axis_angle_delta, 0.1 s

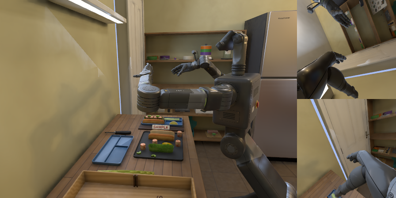R 483 -184 1231, 56 60 -57, 79 -59 15, 96, tips 15 -12 123, 21 106 124, 4 106 125, -13 107 122, -28 104 102. L 589 93 1254, 97 -25 -7, 22 93 -29, 96, tips 15 12 123, 21 -106 124, 4 -106 125, -13 -107 122, -28 -104 102. Base. Camera -229 1056 1404, 60 -76 -26, -79 -62 -2

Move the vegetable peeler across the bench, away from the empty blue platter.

right position: 0.0 0.0 0.0; rotation: -0.55 -0.75 0.37 0.1
left position: 2.2 0.3 -4.6; rotation: -0.35 0.89 0.30 23.0; index: 0.0 0.0 0.0; middle: 0.0 0.0 0.0
base: 0.0 0.0 0.0
